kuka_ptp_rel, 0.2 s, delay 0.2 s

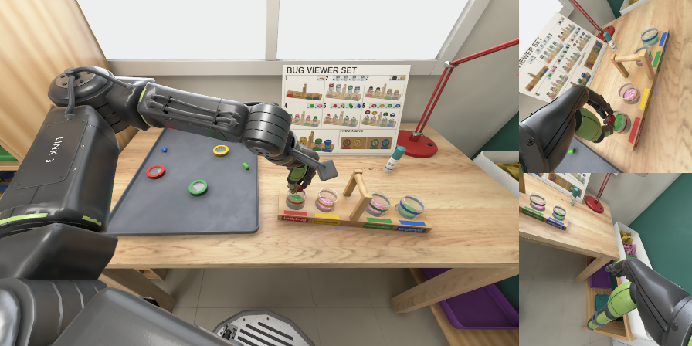R joints -36 58 99 132 94 -115 16, 194 -467 919, 0 0 -100, 99 -14 0, 96, tips 15 -12 123, 21 106 124, 4 106 125, -13 107 122, -28 104 102. L joints 106 37 -96 124 68 -69 68, 423 41 840, 1 0 -100, -90 44 -1, 15, tips 15 -27 124, 24 -57 126, 6 -58 126, -10 -42 56, -22 -42 51. Torso joints 219. Base. Head 20 45. Camera 96 26 1191, 67 24 -71, 34 -94 0

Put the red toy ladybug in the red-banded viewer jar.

L: PTP_REL {A1 -0.87, A2 -0.63, A3 -0.42, A4 -0.31, A5 -1.25, A6 0.24, A7 0.56}
L: GRIP(0.2)
